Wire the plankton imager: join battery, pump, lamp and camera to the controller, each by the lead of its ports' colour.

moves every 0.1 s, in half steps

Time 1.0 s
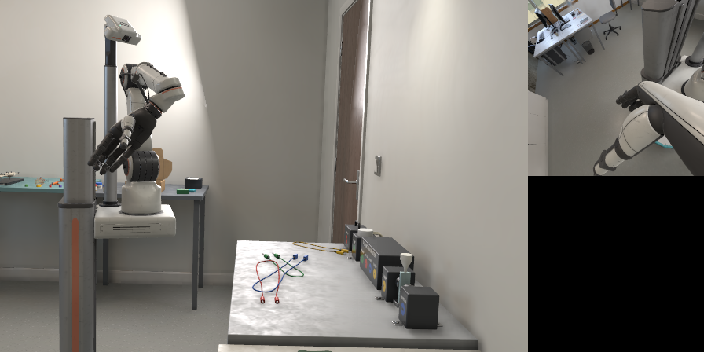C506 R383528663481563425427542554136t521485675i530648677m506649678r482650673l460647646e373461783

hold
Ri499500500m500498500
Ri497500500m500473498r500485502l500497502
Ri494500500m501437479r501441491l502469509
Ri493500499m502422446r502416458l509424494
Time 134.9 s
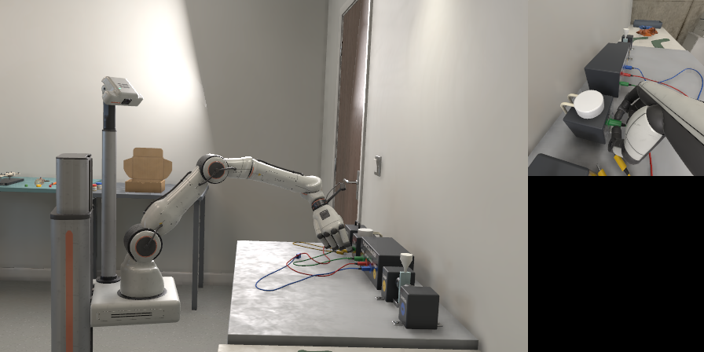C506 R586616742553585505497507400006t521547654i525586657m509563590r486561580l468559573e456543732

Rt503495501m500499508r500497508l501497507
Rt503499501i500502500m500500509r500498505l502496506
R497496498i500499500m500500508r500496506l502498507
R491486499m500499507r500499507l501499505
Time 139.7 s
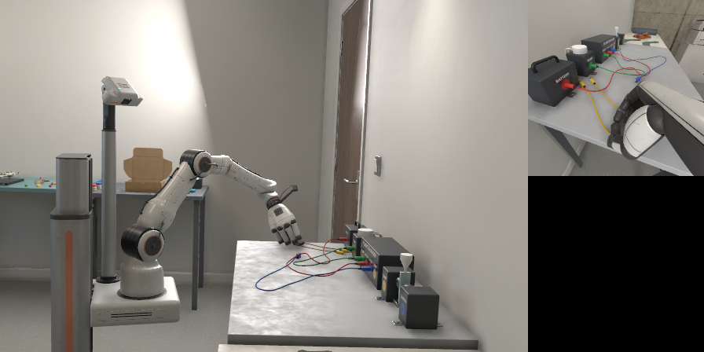C506 R544624792551586501504499400000t525554655i526579657m509561605r486557593l470555585e439541751

R430498496
R409496491t499500500
R404498485
R397498480
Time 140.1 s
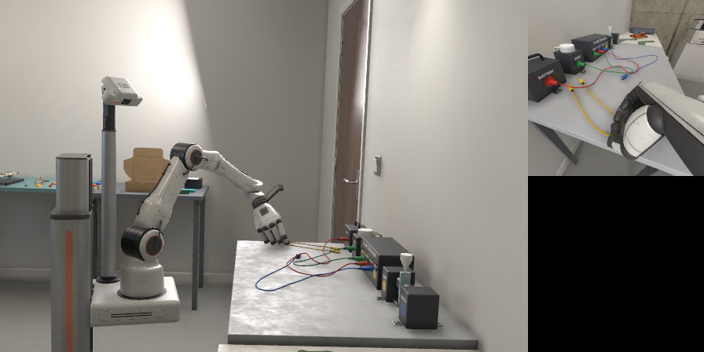C506 R526623790552585502505499400000t525555655i526579657m509561605r486557593l470555585e429533746

R395498477
R398498472
R402498469
R413498472
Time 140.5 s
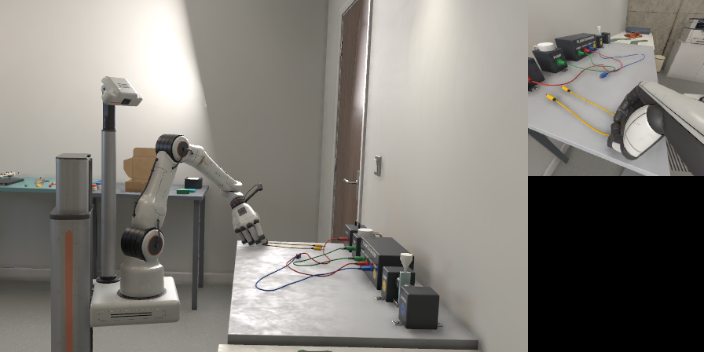C506 R504623785552585502505500400000t525555655i526579657m509561605r486557593l470555585e417526738

R427496476
R460482485
R496466492
R532448495
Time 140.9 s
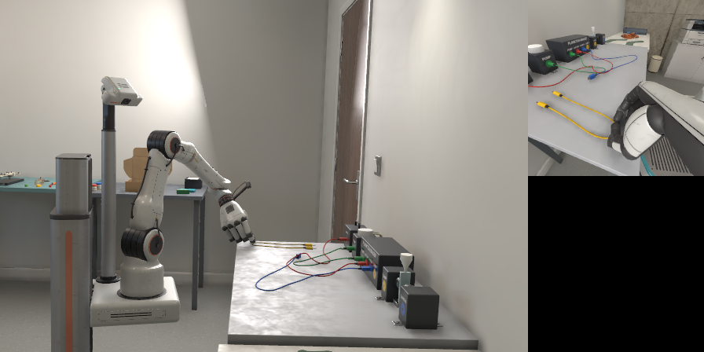C506 R495620782552585502505500400000t524555655i526579657m509561605r486557593l470555585e412523732

R551442493
R538460494
hold
R500498500
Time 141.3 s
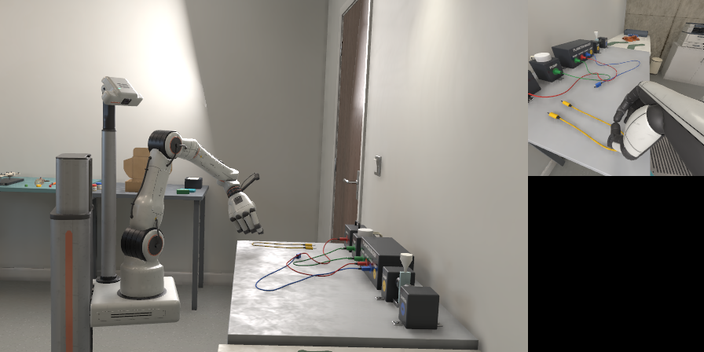C506 R502612781551586502504499400000t524555655i526579657m509561605r486557593l470555585e413523731

hold
R502498497t500497500i499503500
R515494496503502499500t500491500i499508500
R533488494506504499500t500490500i499509500
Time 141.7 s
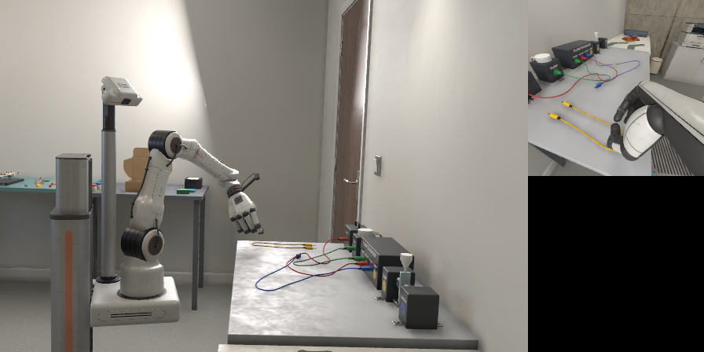C506 R503611781551586502504500400000t524552655i526582656m509562606r486557593l470555585e414523731

R558488489508508498500t500493500i499507500
R578490488510510500500
R587492487513512499500
R592494486514512497500
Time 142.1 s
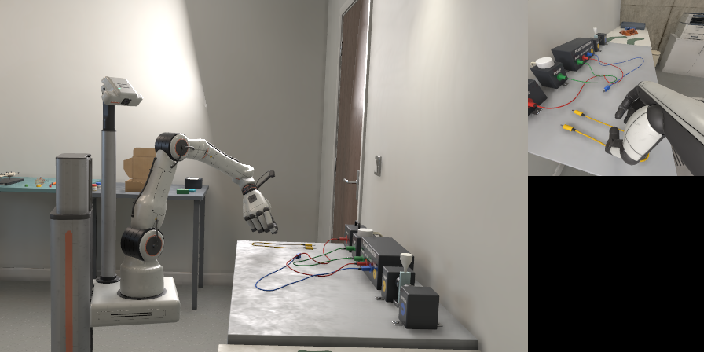C506 R519609779552586504496507400009t524545655i525589657m509562606r486557593l470555585e420525734

R591498484512510496500
R587504487512510496500
R577516487509508497500
R558528489507506497500
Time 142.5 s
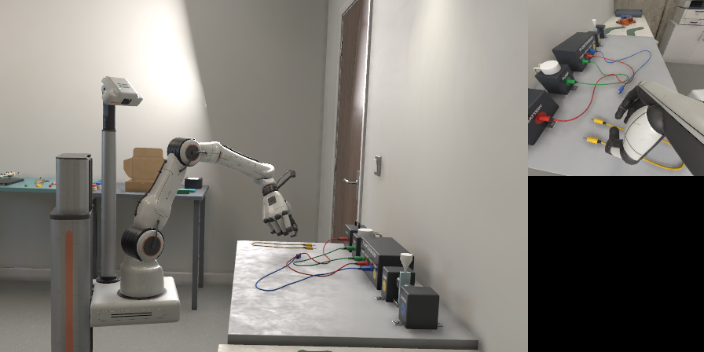C506 R538611777553585507488515402009t524544655i525589657m509562606r486557593l470555585e431530737

R539530493
R519524496
R504514498
hold
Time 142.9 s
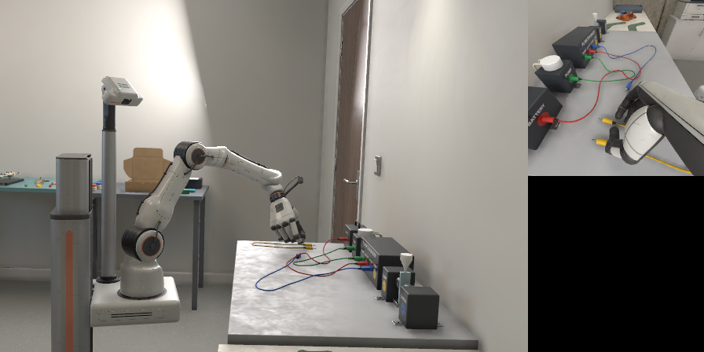C506 R544617776554584507487517402009t524545655i525589657m509562606r486557593l470555585e435533739

hold
hold
hold
R502500497
R506500495
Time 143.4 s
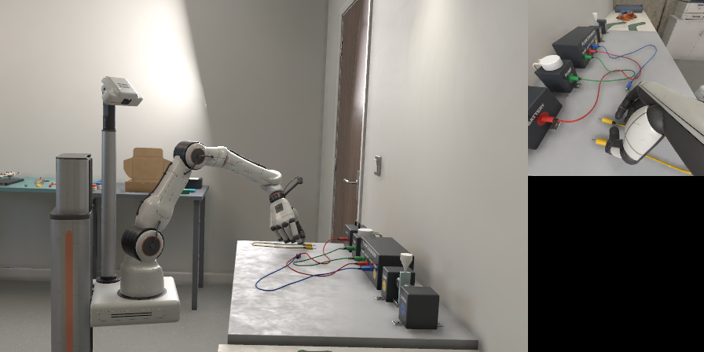C506 R544617776554584507487517402009t524545655i525589657m509562606r486557593l470555585e435533739

R507502493
R507502493
R507502493
R508502491
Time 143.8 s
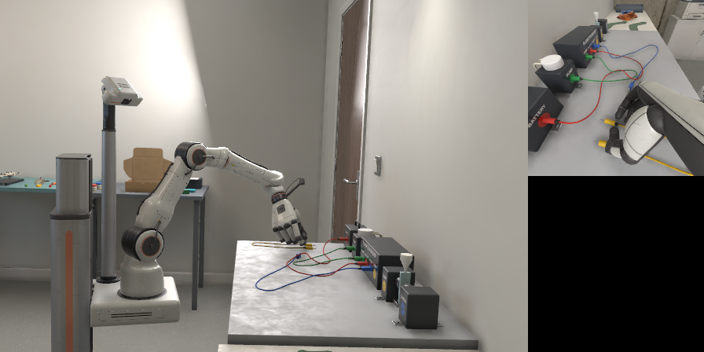C506 R546618775554584507487517402009t524545655i525589657m509562606r486557593l470555585e436533739

R507502493
R507502493
R506504495501498498500
R505504493
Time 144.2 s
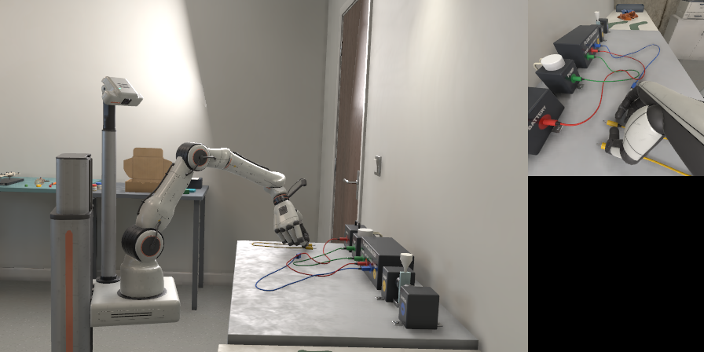C506 R548619774554584508488517402009t524545655i525589657m509562606r486557593l470555585e437534739

R505504493
R503506495502500501500
R502508497
R501508496
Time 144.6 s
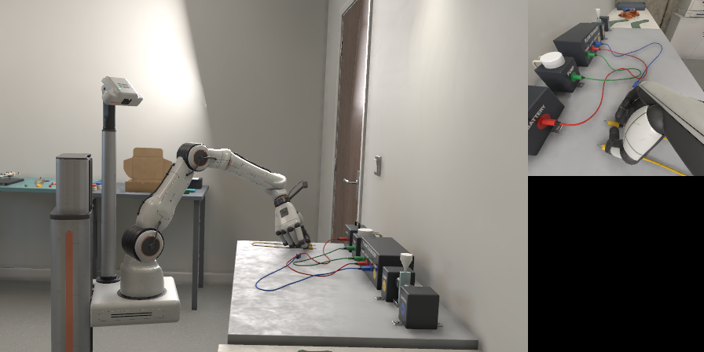C506 R549621773554584509488518402009t524545655i525589657m509562606r486557593l470555585e438534739

R499508497
R498508499
R498508499
R499510497
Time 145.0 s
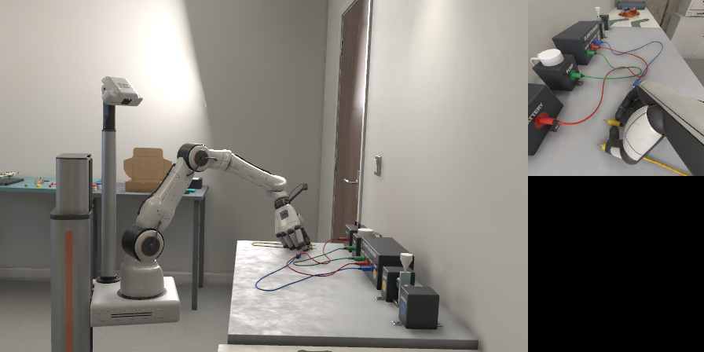C506 R549623773554584509488518402009t524545655i525588656m509562606r486557593l470555585e438534739

R499510497
R498498499t500505500i500499501
Rt500507500i500497502
Ri500496501
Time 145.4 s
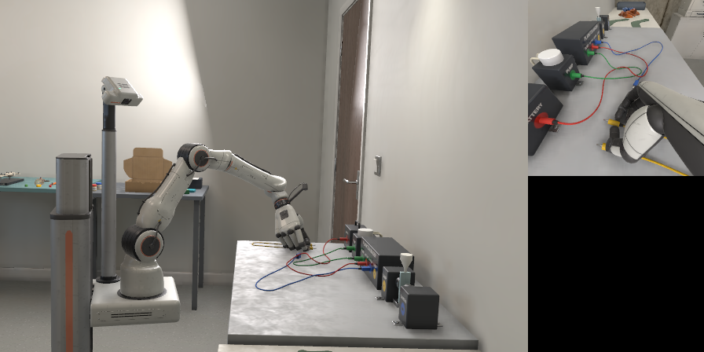C506 R549623773554584508488518402005t524548655i525587656m509562605r486557593l470555585e438534739

Ri500495500
Rt500502500i500495500
Rt500502500i500495500
Rt500503500i501495500
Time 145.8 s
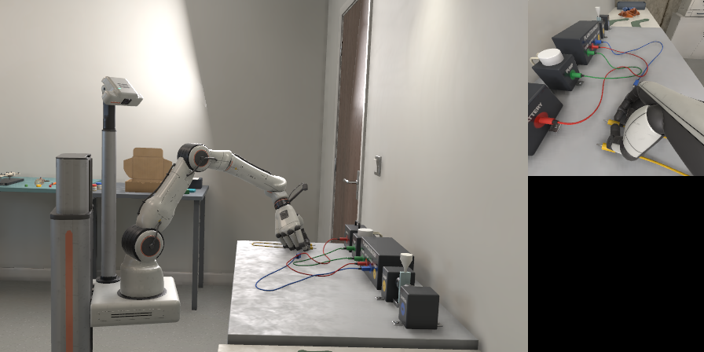C506 R549623773554584509488518402000t524552655i526581657m509561605r486557593l470555585e438534739

Rt500504500i501495500
Rt500499500i500499500
R499500497t500502498i500497498m500500499r499500499l500500499
R499502497t501506496i501494496m500500496r500500496l501500496
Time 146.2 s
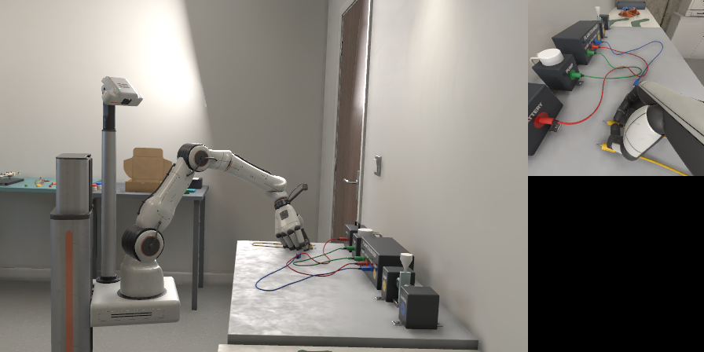C506 R549623773554584509488518402000t524553655i526579657m509561605r486557593l470555585e438534739

Rt501509495i501491495m500499495
R498500499t502510495i502491495m500500495r500500496l501501496
Rm500500495r500500496l501501496
Rm500500495r500500496
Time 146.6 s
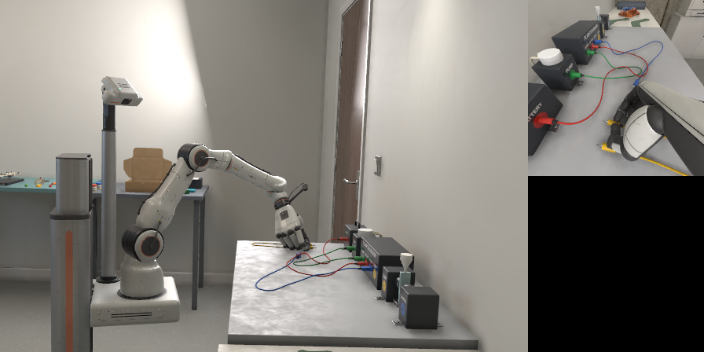C506 R549623773554584509488518402000t525553655i526579656m509561599r486557588l470556579e438534739

Rt501510495m500500496r500501496l501501497
Rm500500496r500501496l500501497
R499498497m500500496r499501496l500501497
R499488497m500500496r499501496l500501497
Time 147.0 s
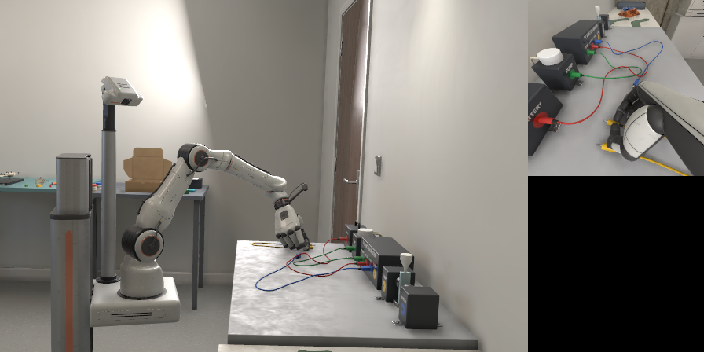C506 R549623773554584509488518402000t525553654i527579656m509561593r486558583l470558575e438534739

R499474494t501509496i501492496m500501497l500501497
R502452482500498500500t500505497i500495497m500501497r500502498l500501498
R504436466t500504498i500496498m500502498l500501498
R506434441500498500500r500502499l500501499
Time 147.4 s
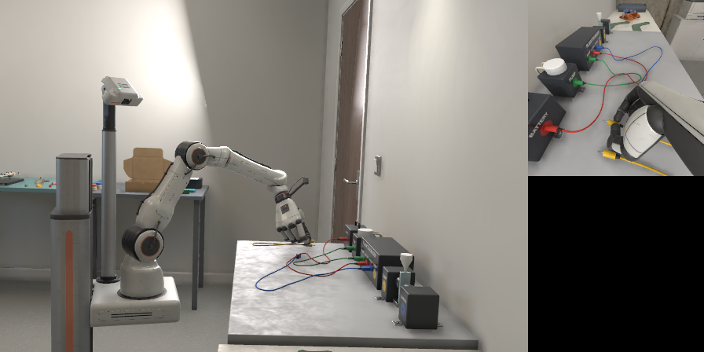C506 R550614769553584509489518402000t524553654i526579657m509563589r486559580l469559573e436532736

R508446421499498502500t501505498r499502499
R511452406499496502500m500501500
R509456405499496502500t501506497i501495497
R508456404499498502500t501507497i501494497
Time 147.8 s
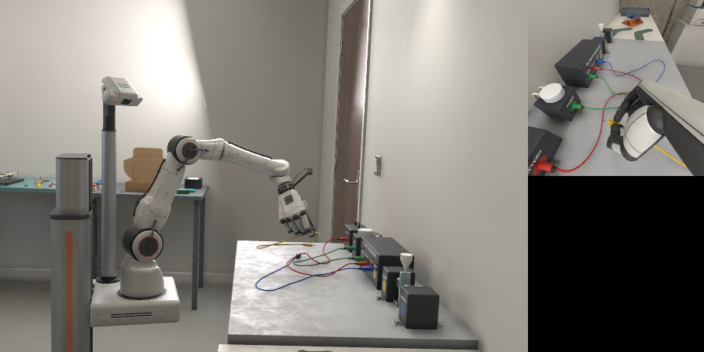C506 R552604751552585510492517402000t525553654i526579657m509564589r485561579l469560572e430526726

R509460405499498502500t501508496i501493496
R510464400499498502500t501509496i501492496
R510470400499498502500t501510495i502491495
R512478397499498502500
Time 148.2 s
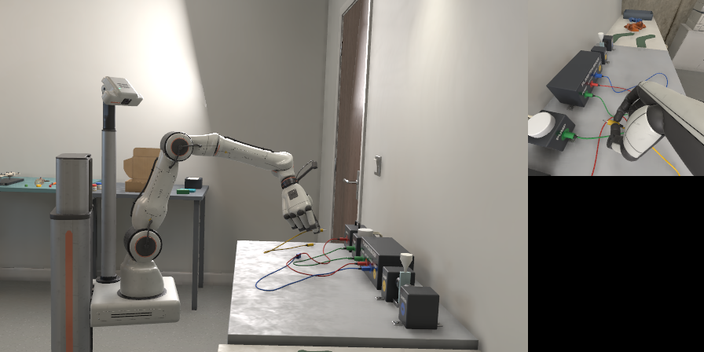C506 R554596730550586512494517402000t524553654i526579657m509564589r485561579l469560572e425523718

R515486396499498502500t501509496
R515494396t502510495
R515500396498498499500
R514510398497498501500
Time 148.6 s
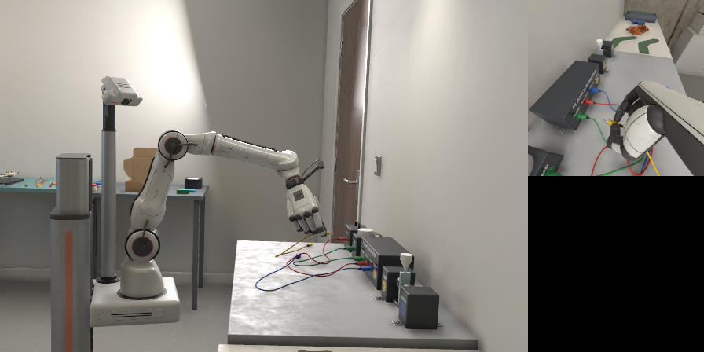C506 R558595707549586513496517402000t525553654i526579657m509564589r485561579l469560572e423522713

R515516401499498502500
R517522400
R519528401498498499500
R519532404
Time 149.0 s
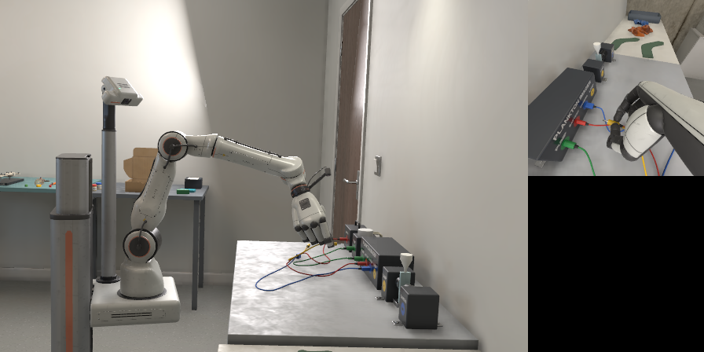C506 R561600686548587514498517401000t525553654i526579657m509564589r485561579l469560572e425523708

R521532405497500501500
R525534410497500501500
R529536415498498499500
R534538429
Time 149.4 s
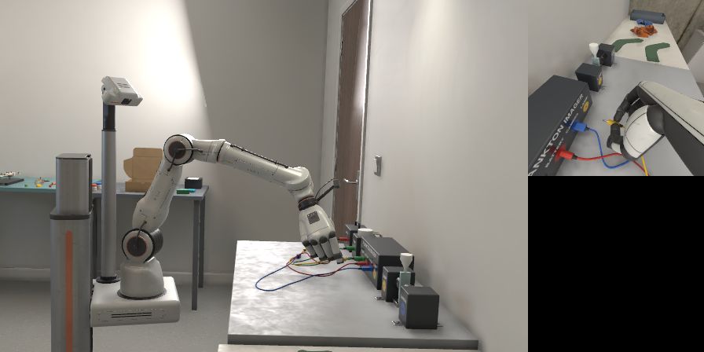C506 R567607666547587514500516401000t525553654i526579657m509564589r485561579l469560572e433526704

R537534446498500499500
R535530470
R531522490
R519512501
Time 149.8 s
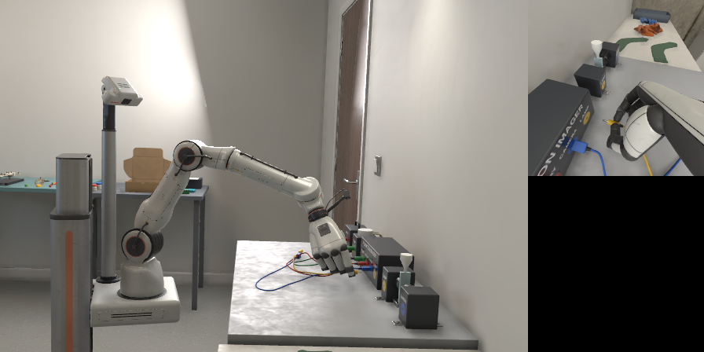C506 R575614658547587514500516401000t525553654i526579657m509564589r485561579l469560572e442530700

Rt501508496i501492495
Rt501507497i501493496
Rt500504498i500496498m500500499r500501499
Ri501496498
